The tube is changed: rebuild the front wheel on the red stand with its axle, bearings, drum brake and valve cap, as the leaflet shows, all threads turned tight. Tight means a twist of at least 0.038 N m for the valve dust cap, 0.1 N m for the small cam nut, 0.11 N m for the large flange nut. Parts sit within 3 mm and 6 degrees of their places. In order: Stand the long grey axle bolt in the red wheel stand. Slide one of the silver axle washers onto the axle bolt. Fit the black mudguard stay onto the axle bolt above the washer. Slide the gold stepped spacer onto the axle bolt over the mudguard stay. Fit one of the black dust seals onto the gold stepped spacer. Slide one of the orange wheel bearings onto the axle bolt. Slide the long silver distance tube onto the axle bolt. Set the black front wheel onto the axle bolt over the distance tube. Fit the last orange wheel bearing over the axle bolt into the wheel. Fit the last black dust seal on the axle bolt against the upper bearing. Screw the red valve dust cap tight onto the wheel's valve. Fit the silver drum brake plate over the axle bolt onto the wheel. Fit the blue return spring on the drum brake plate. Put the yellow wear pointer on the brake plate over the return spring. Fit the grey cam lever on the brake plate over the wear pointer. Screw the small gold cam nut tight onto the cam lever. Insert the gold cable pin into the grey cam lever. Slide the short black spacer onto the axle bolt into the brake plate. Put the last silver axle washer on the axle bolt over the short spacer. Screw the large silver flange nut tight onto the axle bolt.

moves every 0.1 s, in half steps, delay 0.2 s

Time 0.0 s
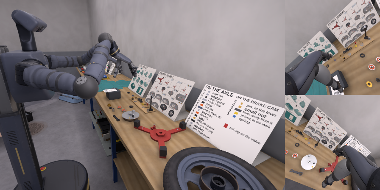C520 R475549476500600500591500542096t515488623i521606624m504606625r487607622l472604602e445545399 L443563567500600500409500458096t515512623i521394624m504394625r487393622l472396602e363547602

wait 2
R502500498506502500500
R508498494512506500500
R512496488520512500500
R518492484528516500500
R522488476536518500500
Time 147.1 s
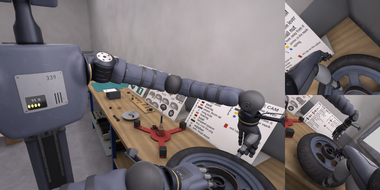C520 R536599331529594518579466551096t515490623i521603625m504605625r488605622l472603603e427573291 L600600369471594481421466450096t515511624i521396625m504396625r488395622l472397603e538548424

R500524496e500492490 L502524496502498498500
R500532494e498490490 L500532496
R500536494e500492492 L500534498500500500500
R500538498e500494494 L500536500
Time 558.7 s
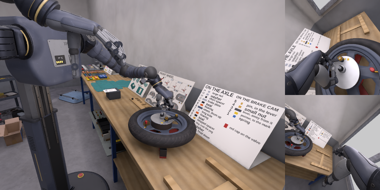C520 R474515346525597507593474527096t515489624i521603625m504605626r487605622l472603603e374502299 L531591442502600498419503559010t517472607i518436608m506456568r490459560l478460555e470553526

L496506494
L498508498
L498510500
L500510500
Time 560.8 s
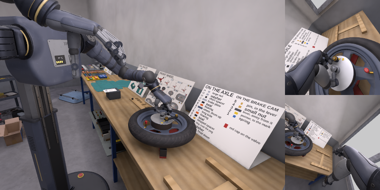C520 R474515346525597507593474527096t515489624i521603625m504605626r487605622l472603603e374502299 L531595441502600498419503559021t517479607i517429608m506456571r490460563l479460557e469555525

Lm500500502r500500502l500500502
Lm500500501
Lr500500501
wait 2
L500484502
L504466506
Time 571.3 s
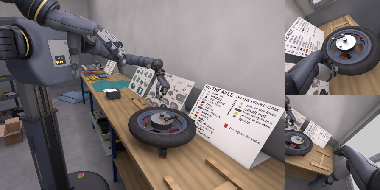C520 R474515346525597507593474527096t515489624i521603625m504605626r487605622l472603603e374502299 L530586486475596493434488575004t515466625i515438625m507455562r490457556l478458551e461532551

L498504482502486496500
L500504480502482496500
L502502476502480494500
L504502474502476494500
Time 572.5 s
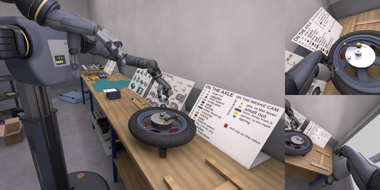C520 R474515346525597507593474527096t515489624i521603625m504605626r487605622l472603603e374502299 L535584470490599490404493526004t515466625i515438625m507455562r490457556l478458551e467533546

L534464468508444496500e558492442
L536456470508442496500e562484434
L538452472508446496500e560478430
L536448474508450498500e556472428
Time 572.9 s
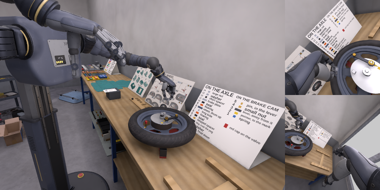C520 R474515346525597507593474527096t515489624i521603625m504605626r487605622l472603603e374502299 L543577463497600492401496485004t515466625i515438625m507455562r490457556l478458551e479531534

L532446478508454500500e552464428
L530446482508458500500e544464432
L526450484506464500500e534468440
L520456486504472500500e524472454
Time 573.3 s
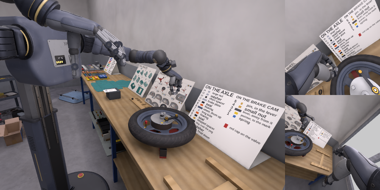C520 R474515346525597507593474527096t515489624i521603625m504605626r487605622l472603603e374502299 L551564458500600498414499448004t515466625i515438625m507455562r490457556l478458551e490524519

L514466492504480500500e518476464
L510476496502488500500
L504488498502494500500
hold
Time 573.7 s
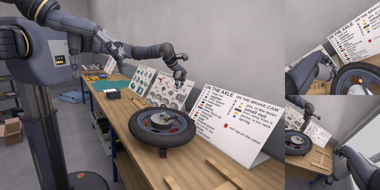C520 R474515346525597507593474527096t515489624i521603625m504605626r487605622l472603603e374502299 L554557457500600500422500437004t515466625i515438625m507455562r490457556l478458551e494519511

L500500500
hold
Lt502492497i501507498
L496504498
L484516494
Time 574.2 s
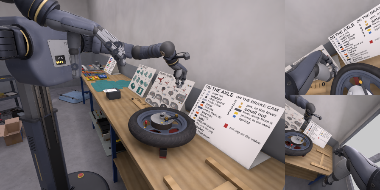C520 R474515346525597507593474527096t515489624i521603625m504605626r487605622l472603603e374502299 L554557456500600500423500437004t515466624i515438625m507455562r490457556l478458551e494519510

L468530486
L452546480
L440560472
L430570468
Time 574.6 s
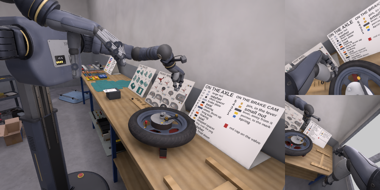C520 R474515346525597507593474527096t515489624i521603625m504605626r487605622l472603603e374502299 L547564454500600500422501437004t516466624i515438625m507455562r490457556l478458551e493523511

L428572468500498502500e490538490
L434564470e492532488
L446554476
L462540484
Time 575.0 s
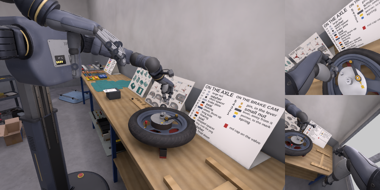C520 R474515346525597507593474527096t515489624i521603625m504605626r487605622l472603603e374502299 L533578447500600500423500436004t516466624i515438625m507455562r490457556l478458551e491531508

L476524488
L488510494
Lt499492498i501508498
hold
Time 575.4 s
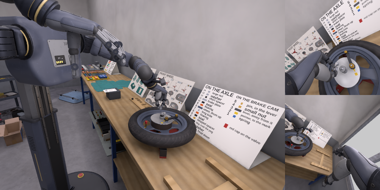C520 R474515346525597507593474527096t515489624i521603625m504605626r487605622l472603603e374502299 L527585444500600500423500436004t516466624i515438625m507455562r490457556l478458551e490535507

hold
L510504490
L516508480
L514508482
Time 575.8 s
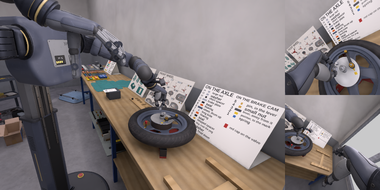C520 R474515346525597507593474527096t515489624i521603625m504605626r487605622l472603603e374502299 L527585443500600500423500436004t514466624i515438625m507455562r490457556l478458551e490536506

L508508490
L502510496
L500510500
L500510502t502493498
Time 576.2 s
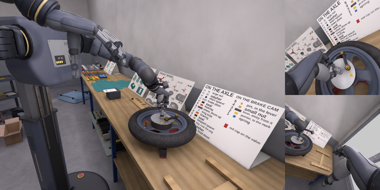C520 R474515346525597507593474527096t515489624i521603625m504605626r487605622l472603603e374502299 L529587440499600500423500436004t514466624i515438625m507455562r490457556l478458551e491536502

L500510500
hold
L500502500
hold
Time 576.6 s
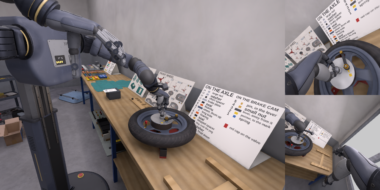C520 R474515346525597507593474527096t515489624i521603625m504605626r487605622l472603603e374502299 L529589440500600500423500436004t515466624i515438625m507455562r490457556l478458551e490537502

L500502502498500500500
hold
hold
L500502500502548496500t501490497i502510497m500500501
L500502502504596492500t501484494i503516494r500500501e492466582
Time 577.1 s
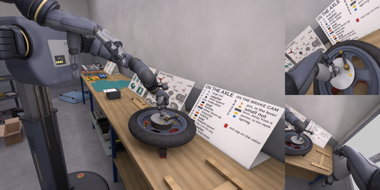C520 R474515346525597507593474527096t515489624i521603625m504605626r487605622l472603603e374502299 L529589441500600499423500436004t515466624i515438625m507455562r490457556l478458551e490537503

L500502504502612494500t501481493i503519493
L500502504500612498500
L500502502498614500500r500500499e474456588
L500502500498612500500
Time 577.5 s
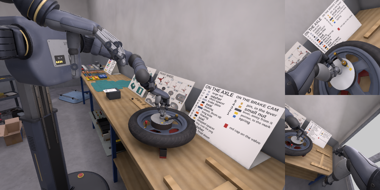C520 R474515346525597507593474528096t515489624i521603625m504605626r487605622l472603603e374502299 L530589441504600500400504508003t516465624i515439625m507455563r490457557l478458551e487530522

L502500500498592500500e488450546
L502502502498574500500
L500502500498566500500
L500502500498562500500
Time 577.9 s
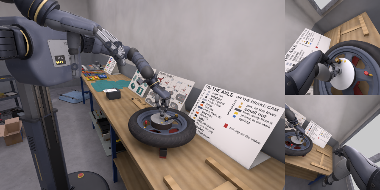C520 R474515346525597507593474527096t515489624i521603625m504605626r487605622l472603603e374502299 L530589441502600498425503566003t516465624i515439625m507455563r490457556l478458551e484520532

L502502500498558500500
L504500500500554500500
L502500500500554500500
L502502500500560500500e502540482
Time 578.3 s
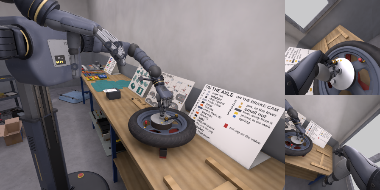C520 R474515346525597507593474527096t515489624i521603625m504605626r487605622l472603603e374502299 L530589441501600497461504592003t515465624i515439625m507455563r490457556l478458551e486516531

L502502498500574500500e504560466
L500502500500584500500
L500502500500594500500
L502502498500606500500
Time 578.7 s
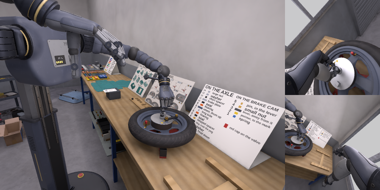C520 R474515346525597507593474527096t515489624i521603625m504605626r487605622l472603603e374502299 L530589441500600497510503599003t515465624i515439625m507455563r490457556l478458551e488525524

L500502498500612500500
L500502498502612500500t500484494i503517493e534486366
L500500498504580500500t500492498i501508498
L500500500504536500500t500501500i500499500
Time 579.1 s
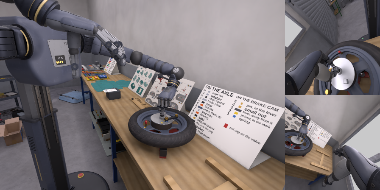C520 R474515346525597507593474527096t515489624i521603625m504605626r487605622l472603603e374502299 L530589440497600497584505554003t515465624i515439625m507455563r490457556l478458551e495526500

L500500502502512500500t500501500i500498500
Lt500502500i500497500
L500500502502502498500t500502500i500497500
L500500500
